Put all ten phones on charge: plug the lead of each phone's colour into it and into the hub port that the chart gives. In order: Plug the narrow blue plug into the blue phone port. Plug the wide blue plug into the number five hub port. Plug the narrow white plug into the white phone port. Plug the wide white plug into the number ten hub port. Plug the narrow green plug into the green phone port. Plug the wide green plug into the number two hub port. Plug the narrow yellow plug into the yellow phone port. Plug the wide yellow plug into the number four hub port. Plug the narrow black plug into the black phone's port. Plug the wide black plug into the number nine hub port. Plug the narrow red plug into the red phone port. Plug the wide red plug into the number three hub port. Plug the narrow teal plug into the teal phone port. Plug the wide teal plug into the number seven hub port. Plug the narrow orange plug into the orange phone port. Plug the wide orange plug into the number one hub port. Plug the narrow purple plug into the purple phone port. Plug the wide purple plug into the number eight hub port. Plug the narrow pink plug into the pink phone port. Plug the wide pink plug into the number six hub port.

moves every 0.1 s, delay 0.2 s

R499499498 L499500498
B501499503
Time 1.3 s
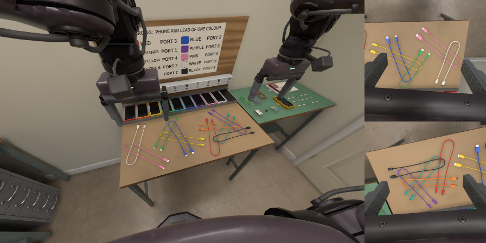C547 R574567340500600500402500483110e596496267 L473562306500600500402500483110e425481238 E490547

B502496512
B504492524
B506489536
B507486546
B509483555
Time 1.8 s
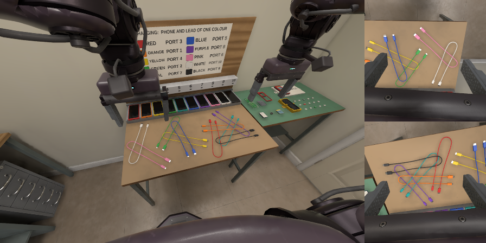C547 R574567340499600500402499483110e596496266 L473562306500600500402500483110e425482240 E490547

R499499499 L499499499 B511480563
B512479568
B512478572
B513477575
B513477575
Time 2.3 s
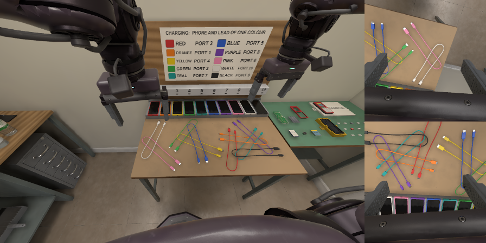C547 R574567340499600500402499483110e595496264 L473562307500600500402500483110e425482240 E490547

B513478573
B512479569
B511481563
B509483556
B507486547
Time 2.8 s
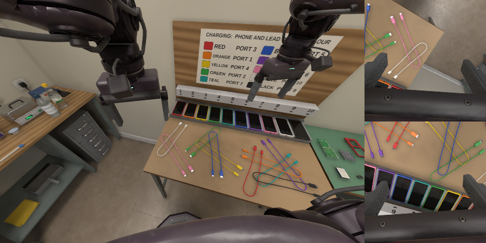C547 R574567340499600500402499483110e595496264 L473562306500600500402500483110e425481239 E490547

B506488537
B504492526
B502496514
hold
hold
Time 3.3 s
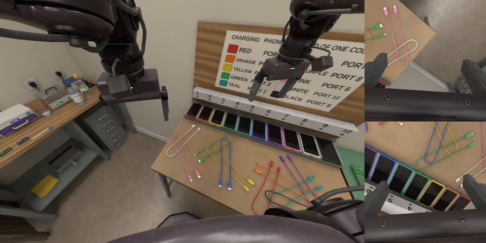C548 R574567340499600500402499483110e595495266 L473562306500600500402500483110e425481238 E490547

hold
hold
hold
hold
hold
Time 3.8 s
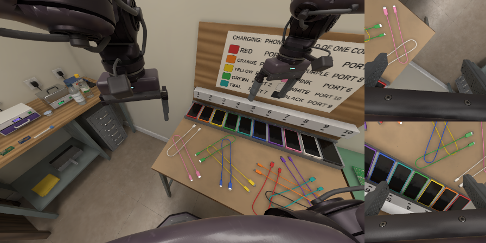C547 R574567340499600500402499483110e596496267 L473562306500600500402500483110e425481238 E490547

hold
E501501
E513510
E531525
E542533
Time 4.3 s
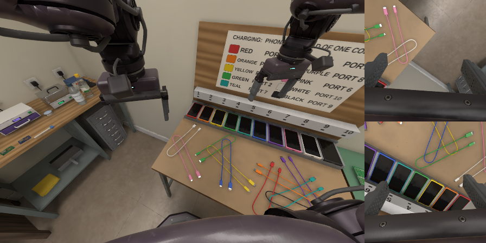C548 R574567340499600500401499483110e596496267 L473562306500600500401500483110e425481239 E490547

E534528
hold
hold
hold
hold
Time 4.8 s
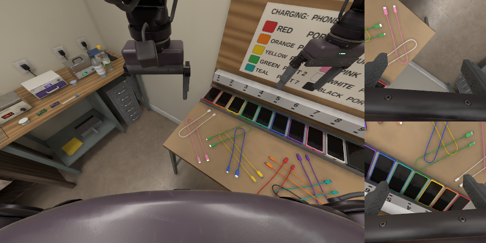C555 R591565328499600500400499499110e600493253 L486559311500600500400500499110e428479252 E500555

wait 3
L499500499
L499500499500498500500
L500501499500496499500
L500503500500494499500
L500504501500492499500
L501504501499489498500
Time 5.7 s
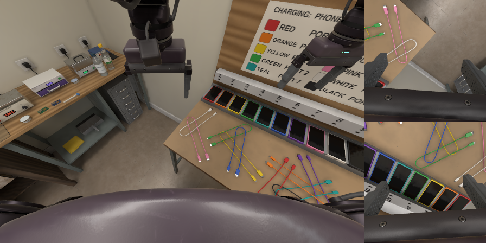C555 R591565328499600500400499499110e600493252 L486559312500600500400500496110e427479253 E500555

L501505501499487497500
L501506501499485497500
L501507502499483497500
L501508502499481497500
L502508502498478497500
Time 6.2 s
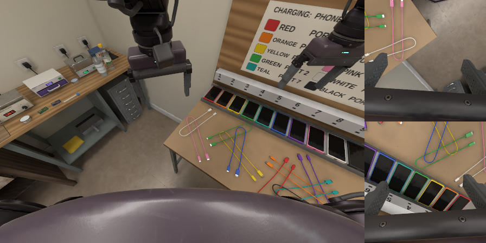C555 R591565328499600500400499499110e600493252 L487562313504600498404504474110e424481258 E500555

L502509503497476497500
L502510504497475496500
L501511504497473496500
L500511503496471497500
L500511503495469497500
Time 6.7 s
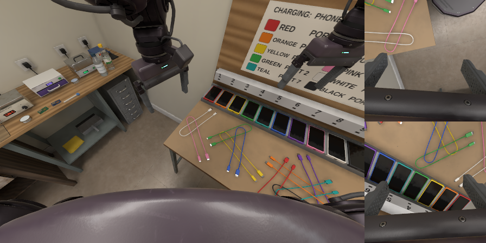C555 R591565328499600500400499499110e600493252 L489568315511599497424507435110e419486266 E500555

L500512504494468496500
L500513505494467496500
L498514505493465497500
L497514505492463497500
L497514505491462497500
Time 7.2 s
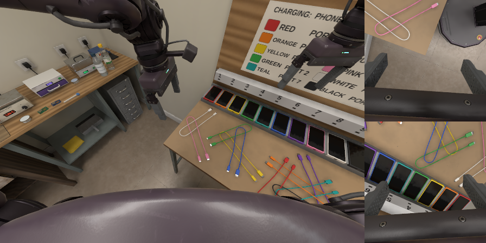C555 R591565328499600500400499499110e600493252 L489575318519598496475501403110e412494275 E500555

L496515505491462497500e486523515
L494516505491461497500e485525514
L493516505490461498500e486525512
L492516505489460498500e488524511
L491516505488460498500e487524509
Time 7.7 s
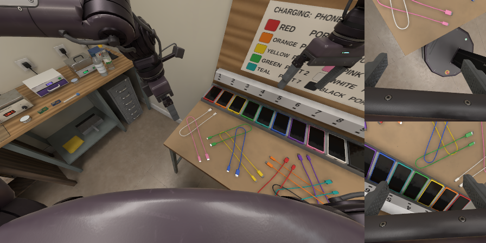C555 R591565328499600500400499499110e601493252 L488584321527596497546484413110e404506282 E500555

L490517505488460499500e488523507
L489518505489460499500e489524506
L488518504489461499500e488524504
L487518503488462499500e488523502
L486518502488462500500e490523502
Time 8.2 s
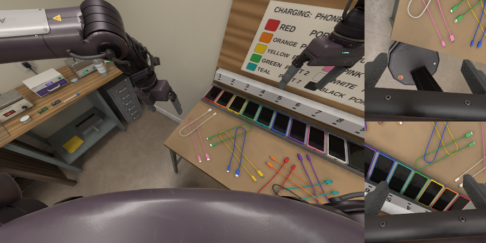C555 R591565328499600500400499499110e601493252 L483593325532595498592469475110e397519286 E500555

L485518502489463501500e491521501
L484517501489465501500e491519499
L484517501490466500500e492519498
L485517500490467500500e491518497
L484516499491469501500e493516497
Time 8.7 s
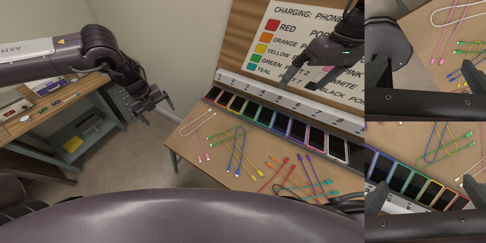C555 R591564328499600500400499499110e601493252 L475603327532595500583472548110e391531286 E500555

L484515499491470502500e494516498
L485515498492472501500
L485514498493474501500
L486512497494477501500
L488510497494479502500e496511498
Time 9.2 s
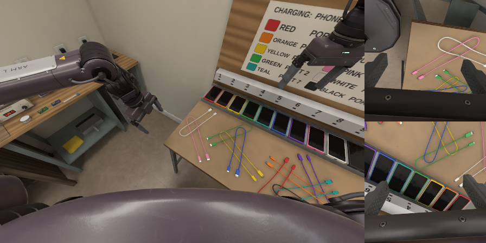C555 R591565328499600500400499499110e601493252 L467613327530595502540485590110e386540283 E500555

L489510497495481502500e498511499
L490509498496484501500e496508497
L491507498497487501500e499505498
L492505497497489501500e500506499
L494503497498492501500
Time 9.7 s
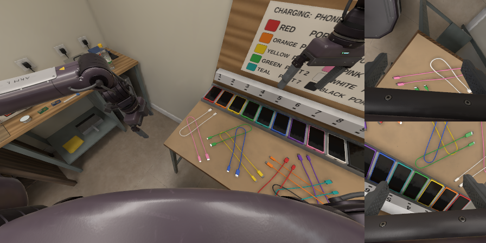C555 R591565328499600500400499499110e601493252 L460619326526596503502496600110e383546280 E500555

L496503498498494500500
L498502499499497500500
hold
hold
hold
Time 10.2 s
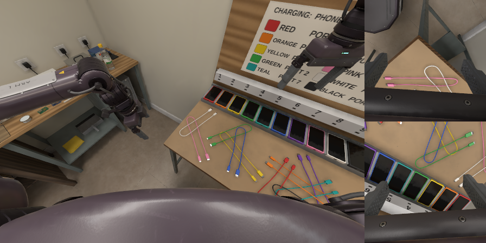C555 R591565328500600500400500499110e601493252 L457622326525597503487500599110e382548279 E500555

hold
L500499498
L500499497
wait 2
L500499499
hold
